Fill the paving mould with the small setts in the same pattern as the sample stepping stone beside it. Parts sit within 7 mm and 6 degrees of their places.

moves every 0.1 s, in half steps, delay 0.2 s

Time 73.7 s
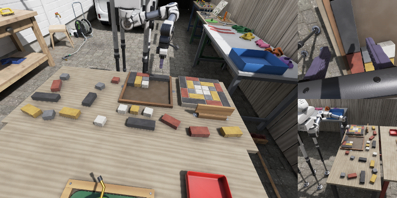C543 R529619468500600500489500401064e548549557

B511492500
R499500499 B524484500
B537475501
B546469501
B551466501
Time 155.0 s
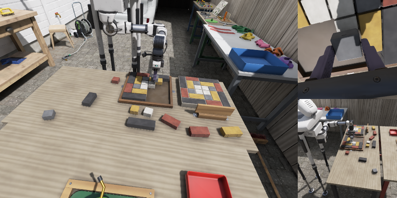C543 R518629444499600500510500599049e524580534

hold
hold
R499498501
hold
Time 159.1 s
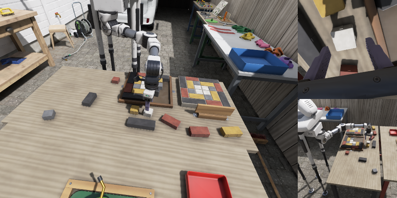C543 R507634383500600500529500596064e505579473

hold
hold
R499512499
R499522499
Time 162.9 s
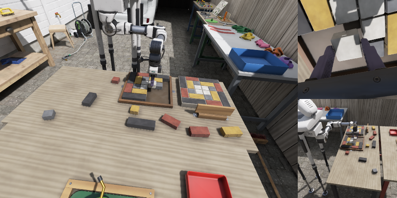C543 R513631431500600500511500599049e524581521

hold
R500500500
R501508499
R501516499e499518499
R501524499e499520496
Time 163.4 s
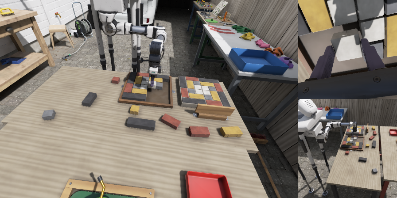C543 R513632431500600500510500599049e524581522

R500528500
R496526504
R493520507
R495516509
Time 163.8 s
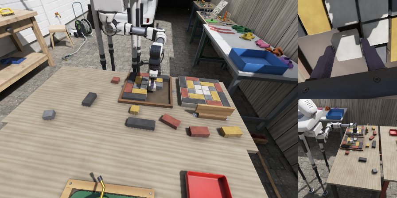C543 R513637431500600500510500599049e523584522

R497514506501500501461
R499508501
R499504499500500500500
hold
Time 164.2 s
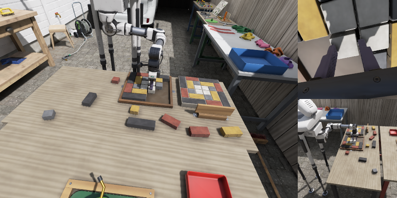C543 R513640432500600500510500599039e523586523

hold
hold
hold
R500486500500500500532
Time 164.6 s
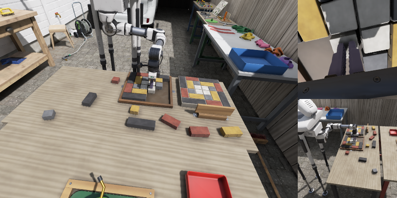C543 R512641432500600500510500599000e523586523

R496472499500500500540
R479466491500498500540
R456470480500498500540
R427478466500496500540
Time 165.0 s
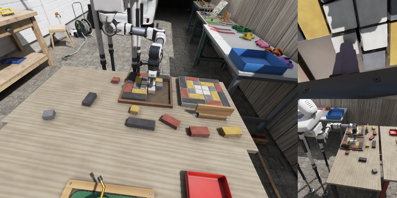C543 R512637432500600500510500599000e524585523

R407486458500494500540
R396494453500492500540
R394498451500492500528
R394500451500492500500e479502418
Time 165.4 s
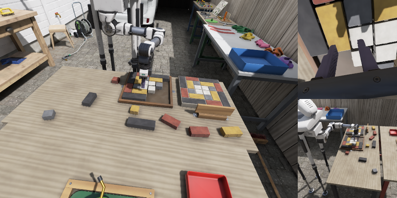C543 R496633425500600500507500600043e523582514

R393500453500492500500e473508416
R393500453501494501500e467502413
R394500451501494501500e463502414
R394500451500492500500
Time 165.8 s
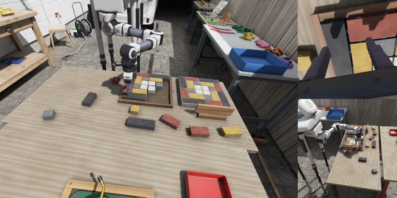C543 R474633415500600500501500600064e518583498

R394500451499492501500
R394500451499494501500
R394500451500494500500
R394500451500492500500
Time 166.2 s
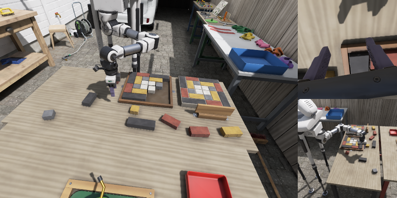C543 R455633407500600500497500600064e510582480

R394500451500492500500
R394500451500492500500
R394500451499494499500
R394500451497494500500
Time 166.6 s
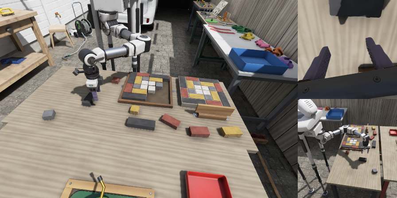C543 R431633396500600501491499600064e496581463

R394500451499492501500e408506442
R394502451500492500500
R393502453500492500500
R394502451500494500500
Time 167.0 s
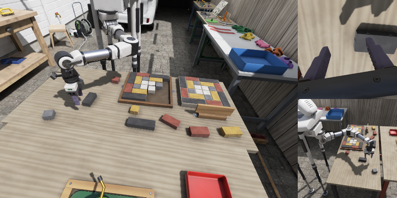C543 R409633386500600501485499599064e478580450

R394500451499494501500
R399502452497494500500
R409504457497494500500
R431506467499496499500
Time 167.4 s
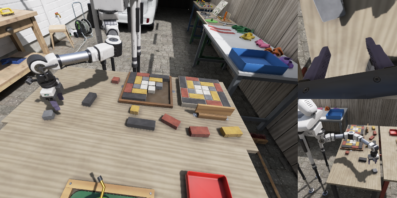C543 R387633377500600501481499598064e455580441

R457508478500496500500
R480506489
hold
hold
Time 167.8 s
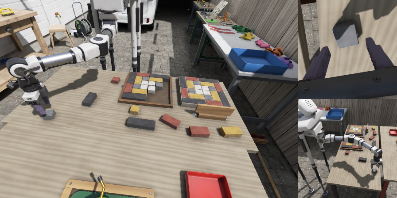C543 R375634371501600501478499598064e436579438

hold
R501510499
R500524500497500500500
R500538500
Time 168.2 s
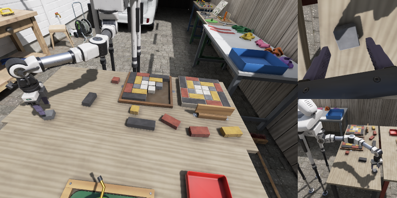C543 R374634371500600500477500597064e435579438

R500542500
R501536499500498500500
R500526500
R500512500
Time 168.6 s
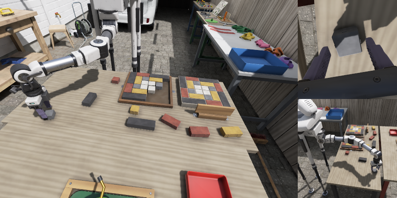C543 R374642370500600499477501597064e436582438

hold
hold
R500500500500500500460
R500500500500500500460
R500500500500500500460
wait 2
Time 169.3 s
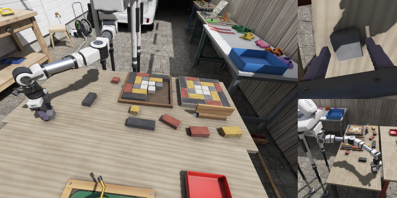C543 R374644370500600499477501597064e436584438

R500500500500500500460
R500496500500500500490
R500484500500500500490
R501466501500500500490
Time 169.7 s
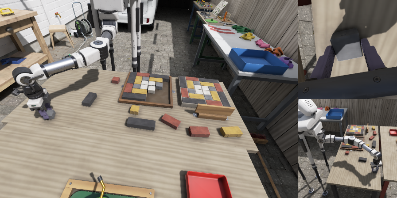C543 R374644370500600499477501597049e436584438

R510444504
R524430509500502500500
R553434517500504500500
R581448528501506501500
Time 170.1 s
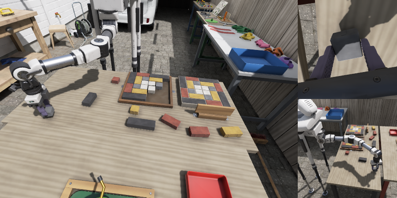C543 R376637371500600499477501597049e437581438

R601468533501508501500
R610484539500508500500
R611496540500508500500
R613498542501508501500
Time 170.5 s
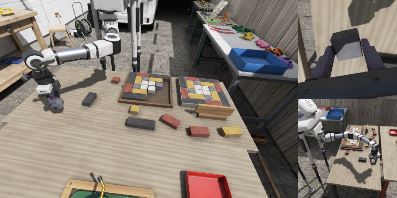C543 R389628376500600499480501598049e454576440

R611500540503508500500e601510548
R611500540501508499500
R611500540501508499500
R613498539500508500500
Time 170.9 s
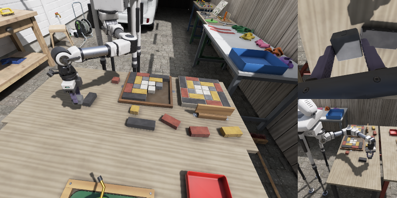C543 R415627384500600499487501599049e476577449

R613498539501508501500
R611500540500508500500
R611500540500508500500
R611500540500508500500
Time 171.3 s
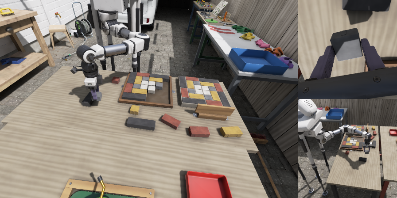C543 R438627392499600500492500600049e494578461

R611498537501508499500e555510572
R610498539501506499500
R610500539500506500500
R611500540500508500500
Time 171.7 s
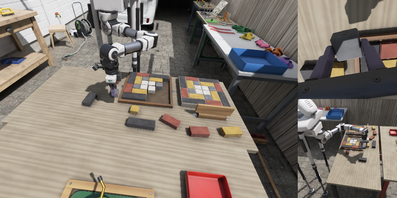C543 R460627400500600499498501600049e507579476

R611498540500508500500
R610498539501508499500
R610500539501508499500
R610504539500508500500
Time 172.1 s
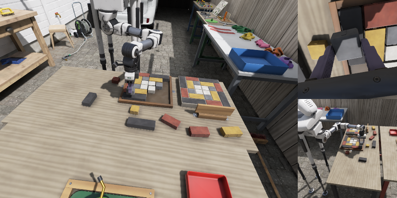C543 R480627407499600500503501600049e516579491

R605510538500506500500
R595516533500506500500
R567522523
R538524512
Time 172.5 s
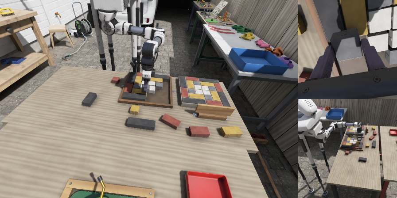C543 R505629416499600500508500600049e521579504

R513516504500502500500
R504506501
hold
hold
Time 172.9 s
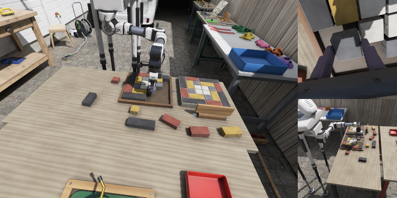C543 R512632418499600500510500599049e522581509

R499506499500498497500
R499516499
R499524499
R500528500e499522501
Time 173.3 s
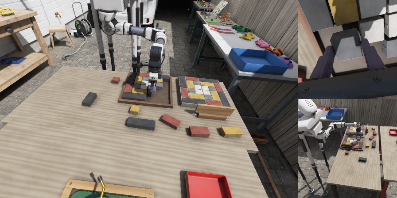C543 R513633418500600500510500599049e522581509

R497526506
R493522510
R493512510
R496508507
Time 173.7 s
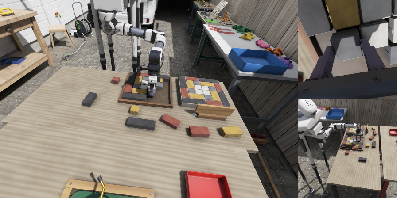C543 R512639419500600500510500600049e521585509

R499504504
R500506503500500500515
hold
hold
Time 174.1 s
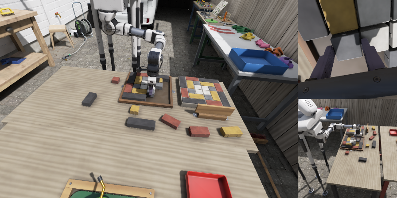C543 R511641420501600500510500600049e522586510

hold
hold
hold
hold
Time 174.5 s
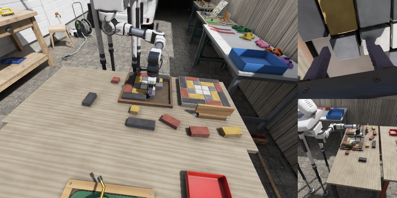C543 R511641420501600500510500600064e522586511

hold
R500488500
R500472500
R500450500
R500436500
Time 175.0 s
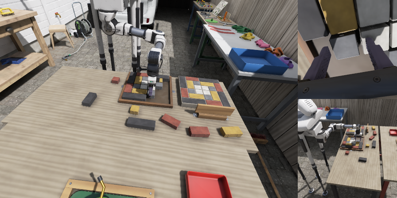C543 R511641420501600500510500600064e522586511

R500424500
R501422501
R500438500
R500460500
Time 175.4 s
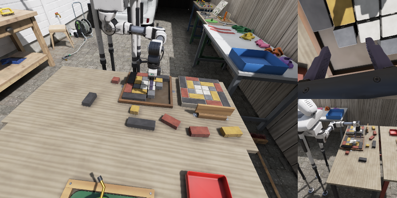C543 R511626420501600500510500600064e522580510

R500482500
R500494500
hold
hold
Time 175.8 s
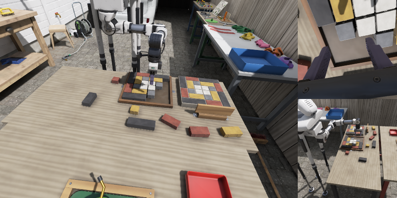C543 R511619420501600500510500600064e522575510

hold
B500503500
B500507500
B500511500
B500514500
B499517500
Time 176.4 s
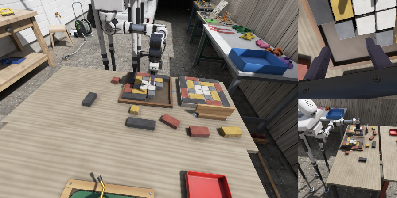C543 R512619420501600500510500600064e523575510

B499520500
B499523500
B500527500
B500530500
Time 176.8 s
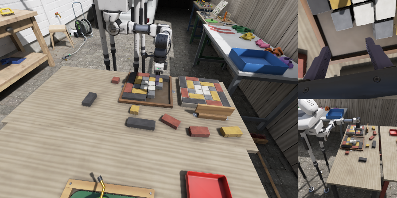C543 R520619419501600500510500600064e530575509

B500532500
B499535500
B499537500
B499540500
